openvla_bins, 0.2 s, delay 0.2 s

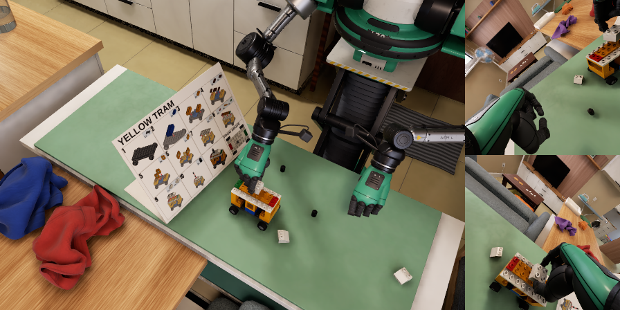R 62 82 1043, -1 62 79, -49 68 -54, 15, tips 15 26 124, 16 66 125, 7 44 63, -10 42 56, -22 41 52. L 324 139 1007, -1 62 78, 52 -66 54, 0, tips 18 -37 106, 18 -57 108, 7 -44 74, -9 -40 66, -21 -39 59. Base. Camera 1017, 0 -62 -78

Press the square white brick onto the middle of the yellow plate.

129 128 128 128 129 129 0 129 129 127 128 128 128 128 129 127 128 128 128 128 128 128 128 128 128 128 128 128 0 128 128 128 128 128 128 128 128 128 128 128 128 128 128 128 128 128 128
